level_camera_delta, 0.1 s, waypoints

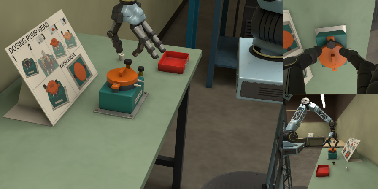R -32 666 1548, 1 100 0, 90 -1 -44, 42, tips 0 -34 176, 30 125 157, 0 31 178, -30 124 157. Camera 856, 1 48 88, 100 -3 0

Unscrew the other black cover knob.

R500500500500500500499t500501500i500500500m500499500r500501499
